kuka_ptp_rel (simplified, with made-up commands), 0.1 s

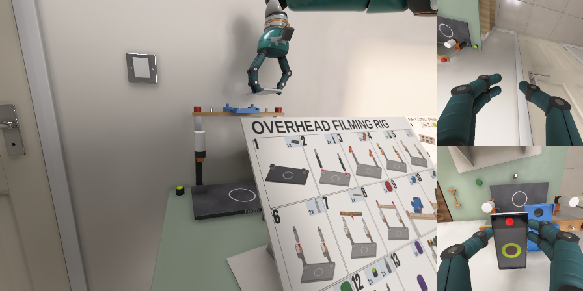R joints 102 107 -67 88 -74 104 132, 411 -524 348, 8 0 -100, 55 83 4, 54, tips 0 -36 145, 12 35 147, -12 35 147. L joints 149 -11 96 48 103 109 64, 576 -2 532, 38 -18 -91, 42 91 0, 28, tips 0 23 145, 12 -22 147, -12 -22 147. Torso joints 449. Base. Head -46 11. Camera 170 -67 267, 69 -71 -18, -72 -70 0

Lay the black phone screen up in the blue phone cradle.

R: PTP_REL {A1 1.69, A2 -2.46, A3 -1.74, A4 -0.56, A5 -0.26, A6 0.01, A7 1.77}
R: GRIP(38.8)
L: PTP_REL {A1 -0.07, A2 -0.03, A3 0.02, A4 0.04, A5 0.00, A6 -0.02, A7 -0.03}
L: GRIP(27.9)
